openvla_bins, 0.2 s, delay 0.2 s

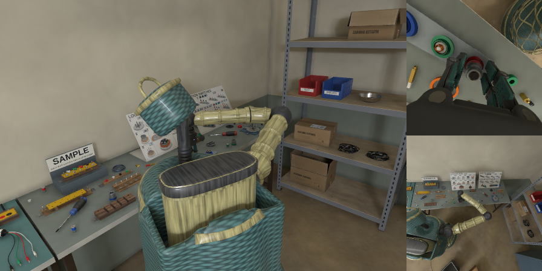R -69 127 1486, 6 92 38, -45 37 -81, 43. Base. Camera 735, -6 -92 -39

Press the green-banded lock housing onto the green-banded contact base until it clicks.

128 114 123 128 128 128 108 128 128 128
